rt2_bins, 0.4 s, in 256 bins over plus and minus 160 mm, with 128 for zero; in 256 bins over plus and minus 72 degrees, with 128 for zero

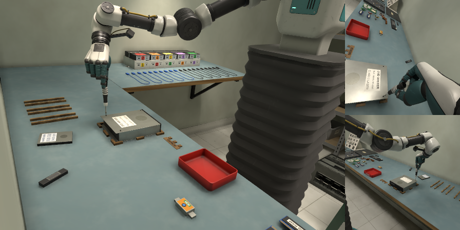R 563 -416 962, 1 8 -100, 63 78 7, 3, tips 18 34 124, 16 61 126, 6 43 66, -9 41 59, -20 38 54. Base. Camera 978 338 1226, -66 -64 -40, -72 68 9

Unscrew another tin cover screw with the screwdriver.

0 126 126 132 127 128 94 255 128 128 128 128 128 128 128 128 128 128 128 128 128 128 128 128 128 128
